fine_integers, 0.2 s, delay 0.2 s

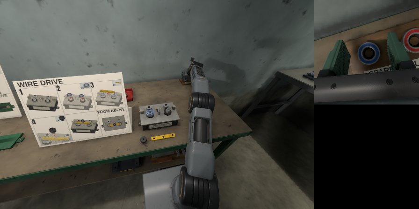R 761 -252 52, 70 -10 -70, -15 -99 -1, 62. Base. Camera 21 150 483, 71 -14 -69, -20 -98 0
76132,-25153,5238,28506,-2179,11907,6223,0,0,0

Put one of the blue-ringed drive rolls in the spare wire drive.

76103,-25158,3862,28484,-2181,11948,5623,1,-1,0
